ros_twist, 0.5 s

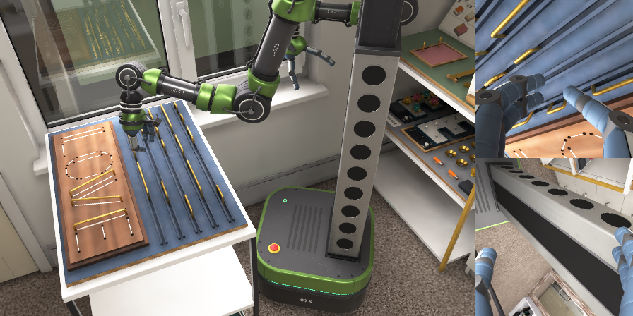R 66 -145 910, -65 27 -71, -76 -20 62, 126, tips 0 -75 146, 12 74 147, -12 74 147. L 531 273 872, -2 -26 -97, 7 96 -26, 21, tips 0 19 145, 12 -18 147, -12 -18 147. Base. Camera -48 1239 1754, 21 -72 -67, -97 -24 -5

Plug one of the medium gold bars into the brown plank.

right_twist: {linear: {x: -0.001, y: -0.001, z: 0.000}, angular: {x: 0.00, y: 0.00, z: 0.00}}
right_gripper: {position: 0.126}
right_thumb: {thumb_x: 0.000, thumb_y: 0.000, thumb_z: 0.000}
right_index: {index_x: 0.000, index_y: 0.000, index_z: 0.000}
right_middle: {middle_x: 0.000, middle_y: 0.000, middle_z: 0.000}
left_twist: {linear: {x: -0.136, y: -0.188, z: -0.031}, angular: {x: -0.07, y: 0.03, z: -1.29}}
left_gripper: {position: 0.021}
left_thumb: {thumb_x: 0.000, thumb_y: 0.000, thumb_z: 0.000}
left_index: {index_x: 0.000, index_y: 0.000, index_z: 0.000}
left_middle: {middle_x: 0.000, middle_y: 0.000, middle_z: 0.000}
cmd_vel: {linear: {x: 0.000, y: 0.000}, angular: {z: 0.000}}
